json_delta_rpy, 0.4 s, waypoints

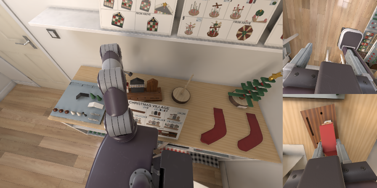R 220 -615 174, 0 -1 -100, 21 -98 1, 35. L 300 453 340, 0 0 -100, 0 -100 0, 94. Base. Head -80 59. Camera -47 -67 962, 9 -51 -86, -98 -17 0

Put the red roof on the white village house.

{"right": {"position": {"x": -0.4, "y": 0.1, "z": -1.9}, "rotation": {"roll": 0.1, "pitch": 0.1, "yaw": 0.0}, "grip": 0.53}, "left": {"position": {"x": 0.0, "y": -0.1, "z": 0.1}}}
